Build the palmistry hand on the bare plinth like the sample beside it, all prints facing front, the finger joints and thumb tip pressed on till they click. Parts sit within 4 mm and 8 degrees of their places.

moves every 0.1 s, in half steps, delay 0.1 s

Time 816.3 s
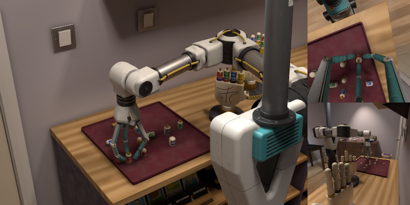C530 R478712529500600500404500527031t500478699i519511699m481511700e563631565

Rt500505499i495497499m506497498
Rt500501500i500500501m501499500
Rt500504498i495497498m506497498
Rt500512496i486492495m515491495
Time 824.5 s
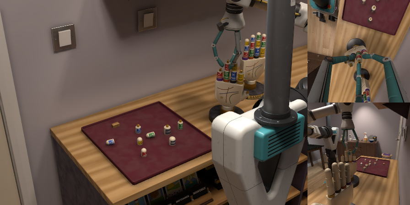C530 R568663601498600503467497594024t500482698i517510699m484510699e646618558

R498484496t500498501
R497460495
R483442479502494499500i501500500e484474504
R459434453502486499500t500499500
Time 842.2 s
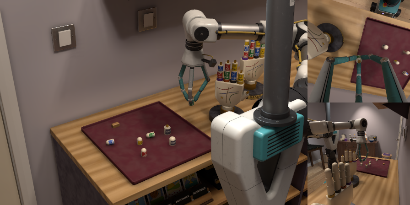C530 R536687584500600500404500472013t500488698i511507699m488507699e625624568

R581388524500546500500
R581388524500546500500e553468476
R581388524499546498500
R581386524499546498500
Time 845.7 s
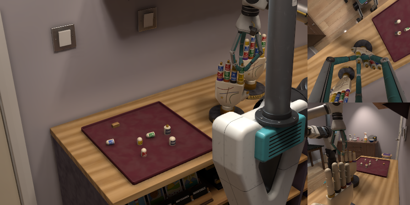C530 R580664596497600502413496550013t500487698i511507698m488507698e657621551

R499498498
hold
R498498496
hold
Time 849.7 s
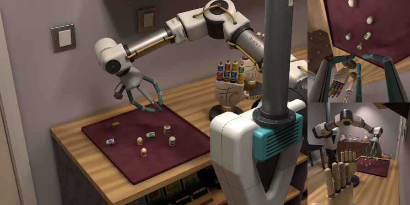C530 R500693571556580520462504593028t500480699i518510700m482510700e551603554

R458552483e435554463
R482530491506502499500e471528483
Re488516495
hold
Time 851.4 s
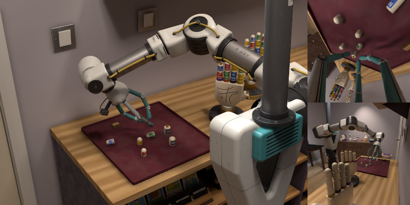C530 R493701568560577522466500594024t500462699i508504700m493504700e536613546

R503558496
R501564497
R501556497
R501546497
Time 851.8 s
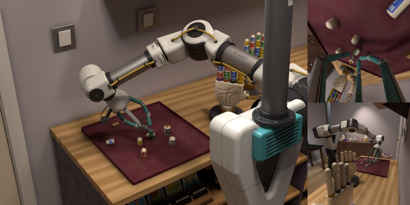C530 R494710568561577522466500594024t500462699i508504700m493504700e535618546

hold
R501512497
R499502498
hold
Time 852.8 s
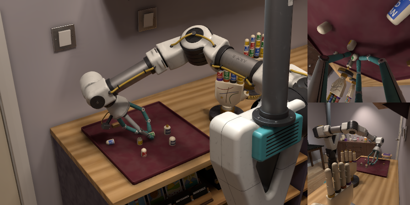C530 R494715568560577522466500594020t500465701i506504700m494503700e535622547

Rt500506501
Rt500506500
Rt500507500
Rt500508500
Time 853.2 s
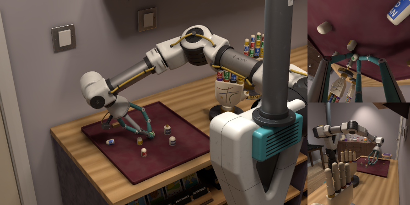C530 R494715568560577522466500594015t500471702i506503700m494503700e535622547

Rt500507500
Rt500508499
Rt500509498i499498499m501499499
Ri498497499m501498499
Ri498495498m501496498
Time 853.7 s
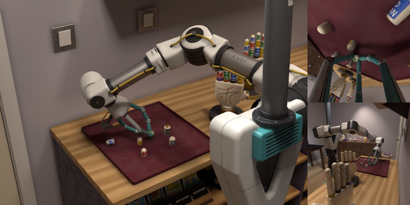C530 R494715568560577522466500594012t500478702i506505700m494505700e535622547

Ri497493498m502494498
R501486497i497491497m502493498e498490496
R501464497
R497442495492496502500
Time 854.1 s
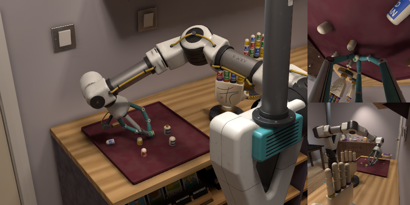C530 R494715568560577522466500594011t500478702i506504699m494504699e535622547

R490432489475492503500
R485440483457486508500
R480456481439480512500
R476472478430476517500
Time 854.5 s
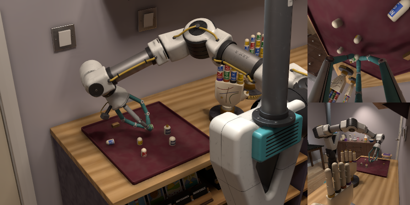C530 R492706567558580516462509592011t500477702i505503699m494503699e537617548

R475484477426472521500e521522521
R474492475427470527500
R474496475427470534500
R473502473429470537500
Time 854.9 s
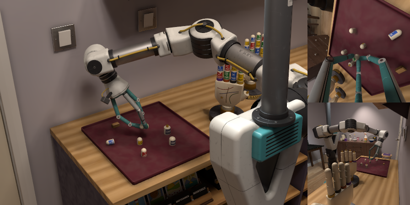C530 R488703562548587491447537576011t500477702i505503699m494503699e541619552

R474506475433470540500
R473508473435470545500
R475508472437470549500
R476508474442470553500e528554520
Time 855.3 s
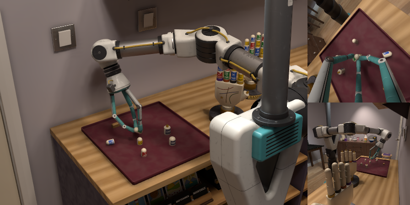C530 R482704556533587464427547549011t500477702i505503699m494503699e546626556

R475510472443472557500e529556517
R475512472448474561500e531558518
R476512469450476565500e537566517
R478516473455480562500e533568513
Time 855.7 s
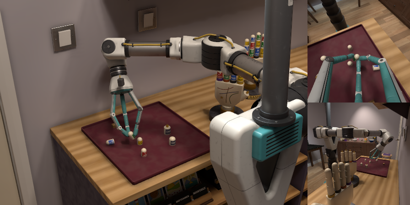C530 R477706551514579441408533522011t500477702i505503699m494503699e552634559

R480524474463484556500e526568507
R486530480474490542500e513558500
R491532487484494526500e504542496
R496528493493498512500e495528494
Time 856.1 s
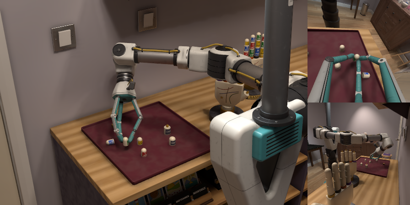C530 R472708546497567426400505508011t500477702i505503699m494503699e557644561

R498526496
R498518496
R500512496
hold
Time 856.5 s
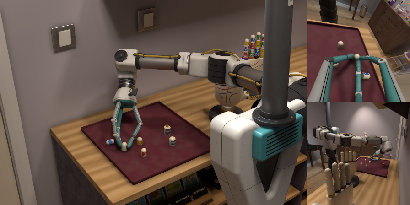C530 R471713545494564423400500507011t500477702i505503699m494503699e557648561

hold
hold
hold
hold
R501498497
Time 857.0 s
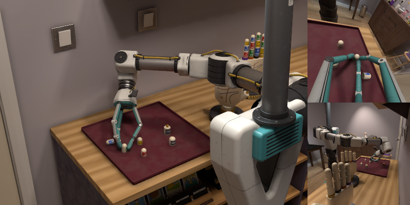C530 R471714545494564423400500507011t500477702i505503699m494503699e557649561

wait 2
Rt500504499i500500501m501500500
R501498497t500501500i500500501m500500501
Rt500499500i501500500m499500500
Rt500498500i501499499m498500500
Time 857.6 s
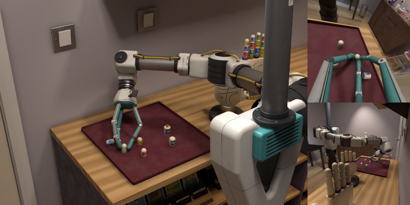C530 R472714545494564423400500507013t500477702i506505700m494504700e557649561

Rt500497500i502500499m497501499
Rt500497500i503501500m497502500
Rt500495499i511506500m490506500
Rt500493498i515509500m486508500
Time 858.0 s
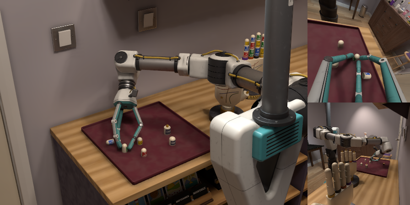C530 R472714545494564423400500507019t500473702i509505699m490505699e557649561

Rt500492498i517510500m484510500
Rt500496498m482510501
Rt500501499m482509502
Rm481509502
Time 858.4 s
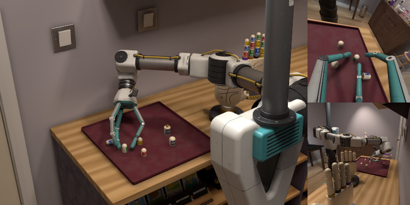C530 R472713545494564423400500507044t500465700i527516699m483512697e557648561

Rt500503500m479509503
Rm478509503
R500492500m477509504
R500470500m475510504
R501450497506494504500m475510504
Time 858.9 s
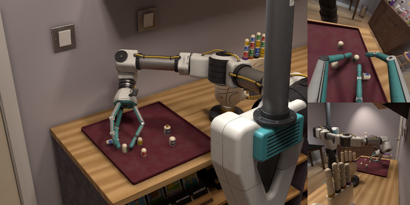C530 R472713545494564423400500507045t500469700i527516699m480514697e557648561

R504440494514484515500m479508503
R504444489527472527500m489503501
R503456487537460538500m508496500e532458520
R504470485543450541500m516493499
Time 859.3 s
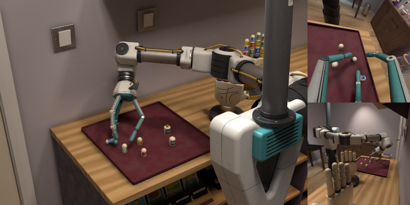C530 R472705545495569427400493500063t500469700i527516699m455523701e560644563

R502478486545444542500m516494499
R502482486546440540500
R501484484546436535500
R501484484547434532500m501499499e509470505
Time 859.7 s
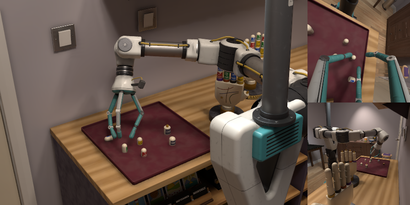C530 R472702545496583445408475468051t500469700i527516699m472517700e565638566

R503486483547432528500e501468502
R503486483546430524500e500468500
R503488483546430520500e492472497
R501492484545428514500e488474495
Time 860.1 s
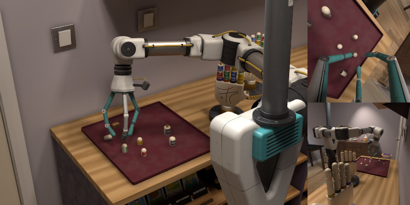C530 R473701544498595468432475431050t500469700i527516699m473516699e566633566

R502494486545428509500e483474493
R502500486538436506500
R503510487530452503500
R502514490519470502500
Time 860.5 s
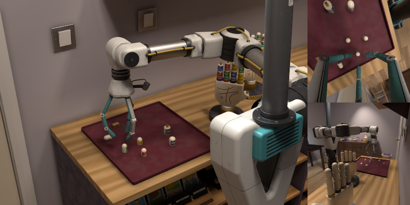C530 R473701544500600491465492407050t500469700i527516699m473516699e564628565

R501512493511484499500
hold
hold
hold
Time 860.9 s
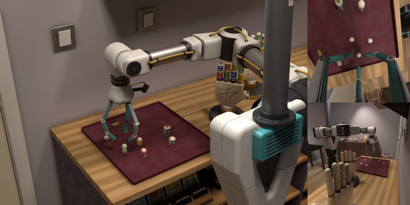C530 R473703543500600500478500402050t500469700i527516699m473516699e563628565

hold
Rt500505500i495497500m504498500
Ri491495500m509495500
Rt500505500i496498500m504498500
Rt500505500i496498500m504498500
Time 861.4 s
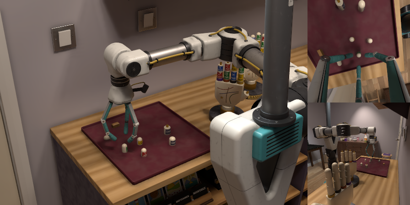C530 R473703543500600500479500402041t500473700i523513699m476514699e563628565

Rt500502500i498498500m502499500
Rt500506498i491495498m509495498
Rt500501500i500499500m500500501
Rt500506499i495497499m505497499
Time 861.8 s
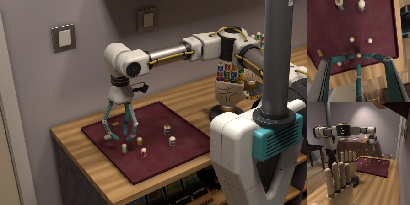C530 R473703543500600500478500402030t500478699i518510699m482510699e563628565

Rt500499501i503502501m497501501
hold
Rm497502501
hold
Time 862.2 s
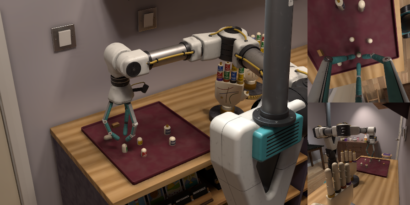C530 R473703543500600500478500402027t500479699i517510699m482510699e563628565

hold
R501514497501496502500
R502530499501492502500
R504546498
R502550499
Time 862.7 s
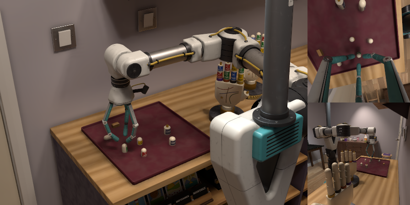C530 R474705544500600500480500402030t500479699i518511699m482511700e563629565

R501544497
R501534497
R499520498500500500500
hold
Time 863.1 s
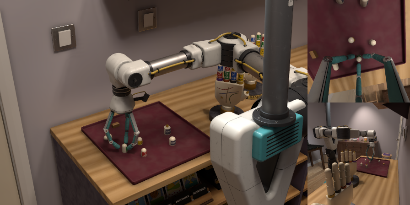C530 R474712544500600500482500402030t500479699i518511699m482511700e563634565

hold
hold
R500498496
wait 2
Rt500502500i498499500m503498500
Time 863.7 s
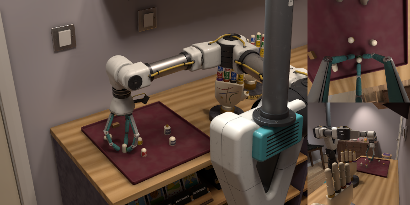C530 R474714544500600500482500402030t500479699i518511699m482511700e563634565

Rt500508500i493496500m505497500
Rt500510500i492495500
Rt500505500i496498500m505497500
Rt500499500i501500500m505497500
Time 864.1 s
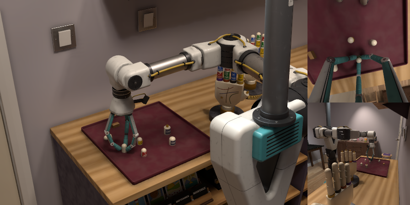C530 R474714544500600500482500402017t500486700i512508700m486508700e563634565

Rt500505498i493495497m507496497
Rt500511496i486491494m511494495
Rt500515495i482490493m515491493
Rt500513495
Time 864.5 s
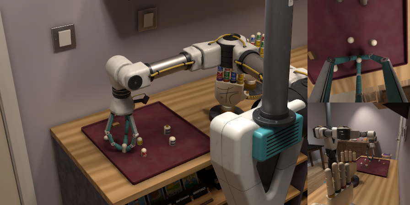C530 R474714544500600500482500402014t500487699i512507699m489507699e563634565

Rt500512496
hold
hold
R502474499
R505448502500502500500e508470503
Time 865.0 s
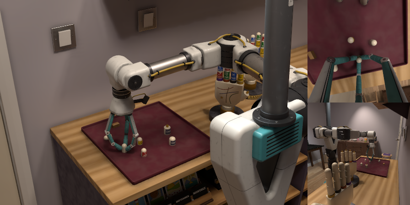C530 R474714544500600500482500402013t500488698i512507699m489507699e563634565

R518426509500510500500
R533420517500522500500
R551430526500534500500
R564438535500544500500
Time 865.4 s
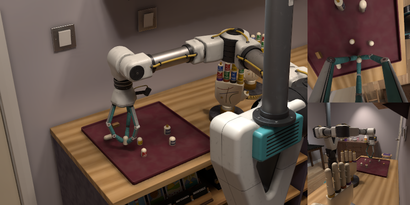C530 R476705545500600500477500403013t500488698i512507699m489507699e566629566

R573446540500548500500
R577446542499550498500e580470518
R577448542499552498500
R577448542499552498500
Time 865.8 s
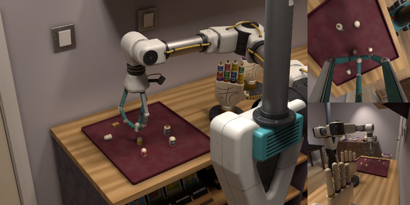C530 R487696551499600500454500411013t500488698i512507699m489507699e578625569

R577448542501552497500i483491493
R578448544502552499500
R577448542500552500500
R578450544500552500500
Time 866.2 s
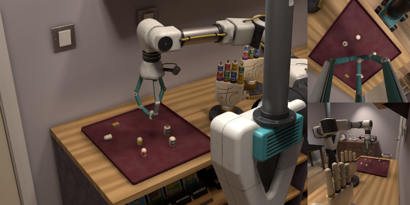C530 R499687558500600500431500428013t500488698i511507699m489507699e591620570

R579450541499550498500e577480498
R577450542499550498500e578480495
R577448542499550498500e574480492
R577448542502552499500e573484490
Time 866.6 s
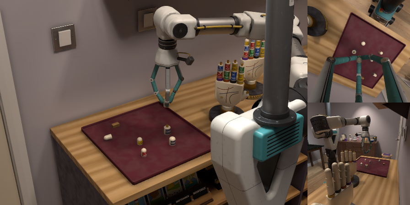C530 R512680565500600500413499450013t500488698i511507699m489507699e604617570

R577448542502552499500e574482488
R577450542501552497500
R577450542499552498500
R578450544499552498500
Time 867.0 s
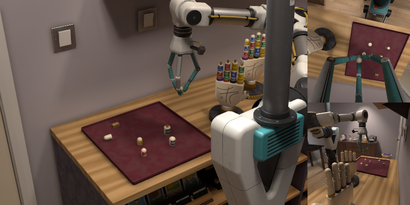C530 R525672573500600500403500477013t500488698i511507699m489507699e615614568

R578448544500550500500
R579448541502550499500
R577448542502550499500
R577448542501552497500
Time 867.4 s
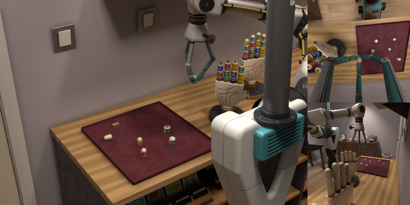C530 R537664580500600500400500505013t500488698i511507699m489507699e626613565

R577448542499552498500e550490480
R577448542500552500500
R579448541502552499500
R579448541502552499500
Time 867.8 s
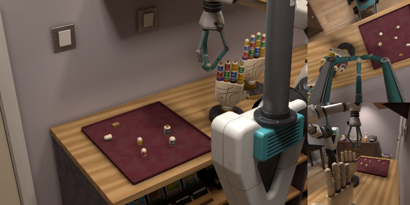C530 R550656587500600500406500533013t500488698i511507699m489507699e634611562

R577448542502550499500
R577448542500550500500e539488479
R576450541500550500500e536482478
R573454540499548498500e531478478
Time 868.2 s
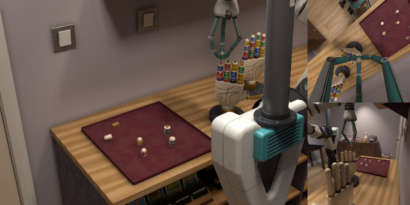C530 R562649594500600500419500558013t500488698i511507699m489507699e640610559

R560474531501540497500e530482479
R545496523501530497500
R526506512502518499500
Ri482491493m515492494
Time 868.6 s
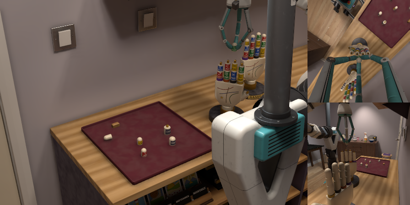C530 R573644600500600500435501576013t500488698i511507699m489507699e645607556

hold
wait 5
R498496496
hold
hold
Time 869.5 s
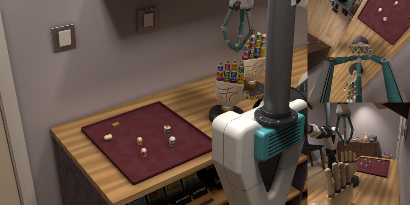C530 R574645601500600500438500578013t500488698i511508699m489507699e646607555

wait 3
R498500492501512502500
R496504488501524502500
R497508486502536504500
R496510484502538504500
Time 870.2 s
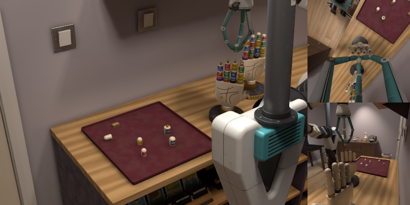C530 R574645600500600500444499583013t500488698i511508699m489507699e646608555

R497518486502534504500
R498526487499526503500
R497528490
R499526494
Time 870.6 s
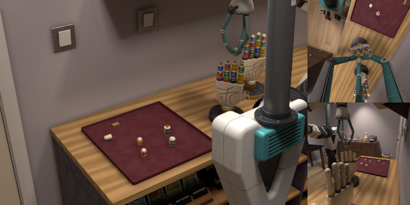C530 R574649598498600501459498591013t500488698i511508699m489507699e648609554

R500520496t499511497i482490493
R500516496
hold
R498504496
